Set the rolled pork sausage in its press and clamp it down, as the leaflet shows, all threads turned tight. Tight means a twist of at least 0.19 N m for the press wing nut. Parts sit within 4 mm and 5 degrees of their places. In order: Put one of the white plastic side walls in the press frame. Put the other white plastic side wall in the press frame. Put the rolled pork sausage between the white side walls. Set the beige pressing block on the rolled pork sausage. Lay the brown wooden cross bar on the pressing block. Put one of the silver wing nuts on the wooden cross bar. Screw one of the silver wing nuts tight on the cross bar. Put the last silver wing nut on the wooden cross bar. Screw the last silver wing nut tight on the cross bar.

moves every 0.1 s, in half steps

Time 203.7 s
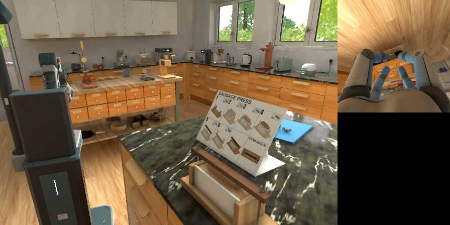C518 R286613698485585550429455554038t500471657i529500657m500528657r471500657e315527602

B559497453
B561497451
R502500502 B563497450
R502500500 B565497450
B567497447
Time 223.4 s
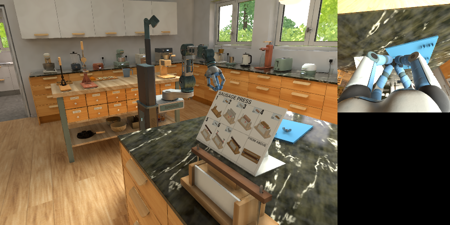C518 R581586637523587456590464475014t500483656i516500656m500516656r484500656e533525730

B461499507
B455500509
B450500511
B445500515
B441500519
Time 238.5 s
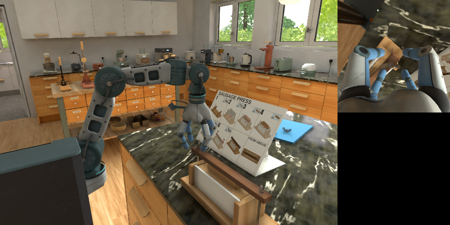C518 R526594444500600500590500544069t500456657i544500657m500544657r456500657e456531431

R491500516m500501500
R493500514
R496500508
hold
hold
R498500500
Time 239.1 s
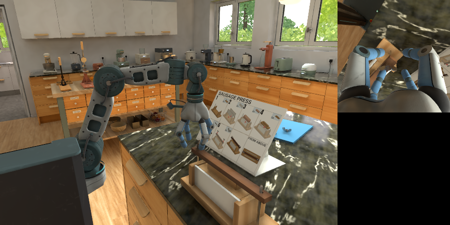C518 R525594446500600500590500544070t500456657i544500657m500545657r456500657e454531432

R484500497500496500500
R470500497502490500500
R464498500502488500500
R466498508500490500500
R471498519500490500500
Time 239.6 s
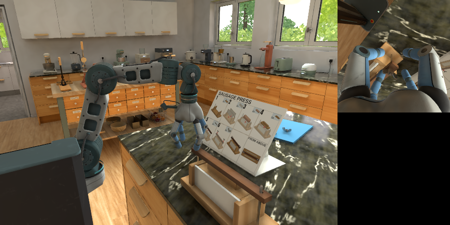C518 R519594447500600501586500550070t500456657i544500657m500545657r453500658e448529432

R479500525500490500500
R489500530500490502500r505500499
R497500532500490500500
R507500530500490500500r507500499
R515500525500488500500r507500499
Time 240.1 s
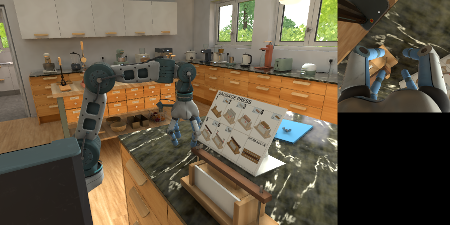C518 R516594453500600501582500558070t500455657i544500657m500545657r453500658e447529434

R525500517500488500500r506500499
R532500509500490500500r504500500
R532500497500490500500
R531502485500488500500r499500501
R523502475500488498500r496500501
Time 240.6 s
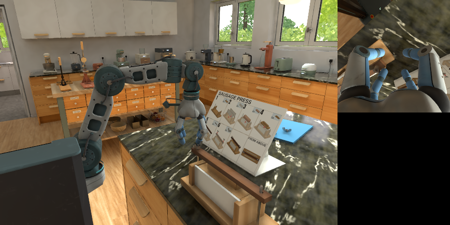C518 R523594455499600500576500565070t500455657i545500657m500545657r462500656e454531434

R517502471500490498500r494500501
R508500466500490500500r492500501
R498500464500490502500r491500501
R488500465500490500500r491500501
R477500469500490500500r492500501
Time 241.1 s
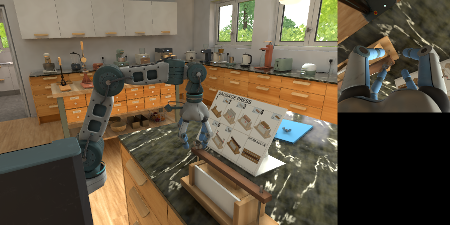C518 R524594446500600500569500573070t500455657i544500657m500545657r456500657e453530431

R469500477500490500500r494500501
R467500486500490500500
R464498498500490502500
R466498506500492502500r502500500
R471500515500492500500r505500500
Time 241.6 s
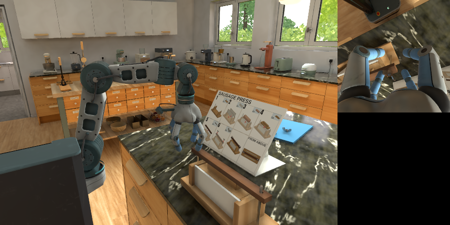C518 R516594444500600500562500579070t500455657i545500657m500545657r448500658e445527430

R477500523500490500500r506500499
R487500529500490500500r508500499
R495500530500490502500r509500499
R507500530500488500500r510500499
R517500531500486500500r509500499
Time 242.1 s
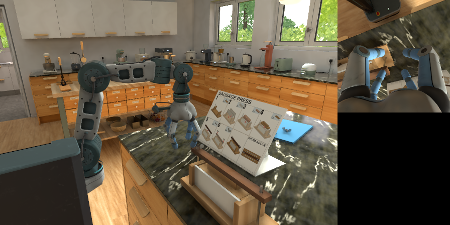C518 R513594450500600500555500583070t500455657i545500657m500545657r453500658e443527432

R525500521500488500500
R532500509500488500500
R532500497500488500500r499500500
R531502489500490500500r496500500
R525502479502490498500r494500501
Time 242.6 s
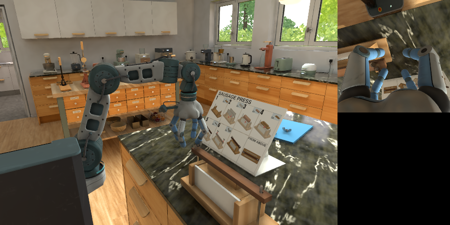C518 R520594452499600500546501589070t500455657i545500657m500545657r463500656e451529433

R521500471502490498500r492500501
R512500464500490500500r491500502
R502500462500490500500r490500502
R490500463500490500500r492500501
R481500467500490500500r494500501
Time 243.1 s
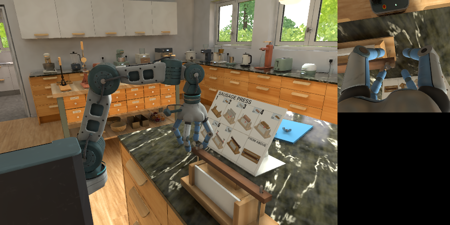C518 R522594443500600500537499593070t500455657i545500657m500545657r454500658e451529429

R473500475500490502500
R469500483500490502500
R466500492498492500500r502500500
R466500504498492500500r504500499
R469498515500490500500r506500499
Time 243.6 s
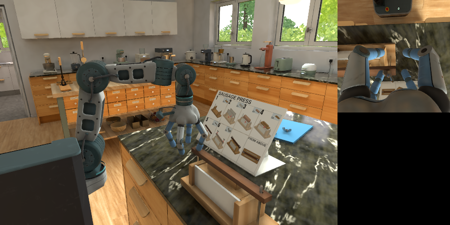C518 R514594440500600500529500596070t500455657i545500657m500545657r448500658e443527428

R477498519500490502500r507500499
R485498525500490502500r509500499
R493500532500488500500r510500498
R504500534500486500500r510500498
R515500529500488500500r505500499
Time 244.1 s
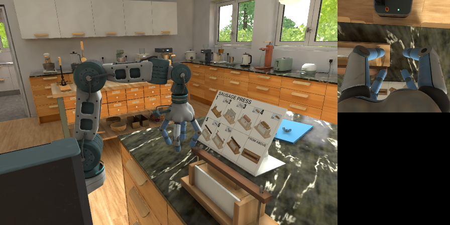C518 R511594446500600500520500598070t500455657i545500657m500545657r457500657e441526430

R525500519500488500500
R532502511500488500500
R534502500500490500500r497500501
R533502489500490500500r495500501
R527500479500490500500r493500502
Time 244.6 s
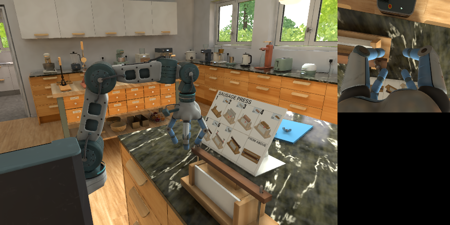C518 R518594448499600500511500599070t500455657i545500657m500545657r462500656e449528430

R523500473500490500500r491500502
R516502467502490500500r490500502
R506502462502490500500r492500501
R494500462500490498500r494500501
R484498465500490500500
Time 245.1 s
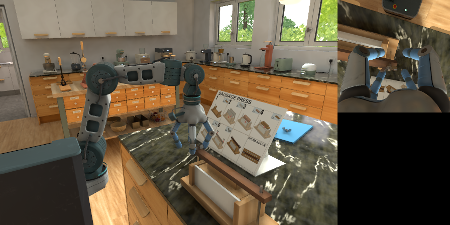C518 R521594440500600500501500600070t500455657i545500657m500545657r452500658e450528427

R475498473500492500500
R473500479500492500500r502500500
R468500491498490500500r504500499
R468500503498490500500r506500499
R471500511500490502500r507500499
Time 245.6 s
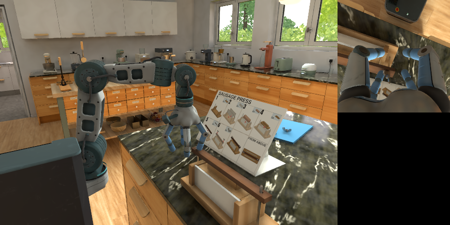C518 R514594435500600500492500600070t500455657i545500657m500545657r449500658e443526426

R475498519500490502500r508500499
R483498525500490500500r510500498
R490500534500488500500r510500498
R505500532500488500500
R515500529500488500500
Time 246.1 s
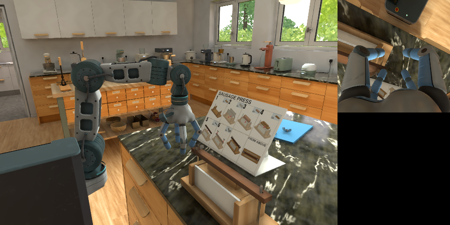C518 R511594441500600500484500599070t500455657i545500657m500545657r460500656e441526427

R523500521500488500500
R529500513500488500500r497500501
R534502502500488500500r495500502
R534502494500490500500r493500502
R531502483500490500500r491500502
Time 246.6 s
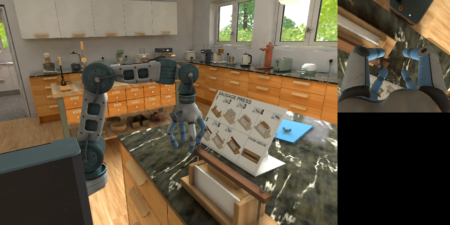C518 R518594444500600500473500596070t500455657i545500657m500545657r462500656e448527428

R527502475500490500500r490500502
R520500467500490500500r491500502
R512500466500490500500r493500501
R517502489
R523504513
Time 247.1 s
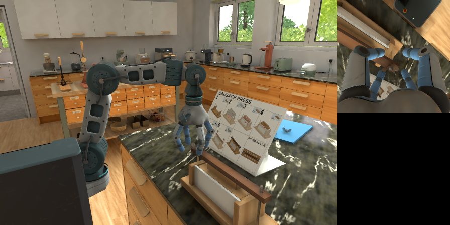C518 R523594438499600500465500594070t500455657i545500657m500545657r451500658e453528426

R519504519r501500500
Rr504500499
hold
hold
hold
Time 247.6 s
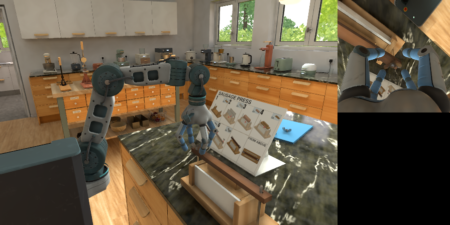C518 R526595440499600500465500594070t500455657i545500657m500545657r454500657e455529427

R504504508t500512500i488500500m500488500r512500500
R509508512
Rt500512500i488500500m500488500r512500500
R504502502502500498500t500512500i488500500m500488500r512500500
Rt500512500i488500500m500488500r512500500
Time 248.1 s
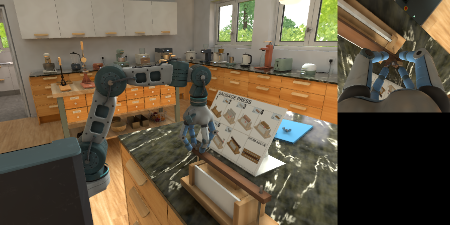C518 R527596442500600500465500594041t500471658i531500658m500531658r468500658e457530427

Rt500511500i488500500m500488500r512500500
Rt500506500i495500500m500495500r505500500
Ri496500500m500496500r505500500
R500500500t500504498i495500498m500495498r505500498
Rt500507496i489500495m500489495r511500495
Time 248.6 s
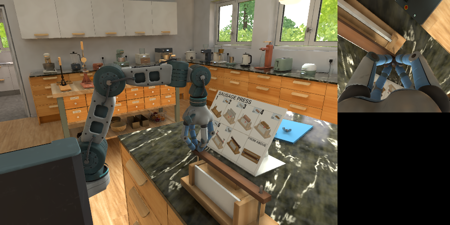C518 R527596442500600500465500594019t500481657i519500657m500520657r480500657e456530427

Rt500499500i499500500m500499500r501500500
Rt500499501
Rt500501500i498500500m500499500r501500500
Rt500506497i492500496m500493496r507500496
Rm500492496r508500496
R500500500500510500500t500502499i497500498m500498499r502500499
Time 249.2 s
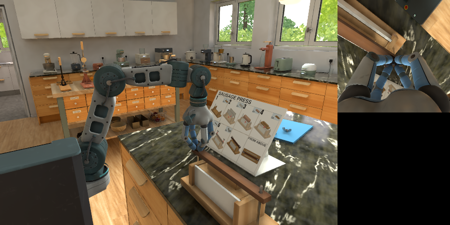C518 R527596442500600500465500594015t500483656i517500656m500517656r483500656e456530427

R500498500500530500500t500502499i496500498m500497499r503500499
R500498500500544500500t500503499i495500498m500495498r505500498
R500500500500548500500t500504498i494500497
R500500500500546500500m500494497
R500500500500546500500
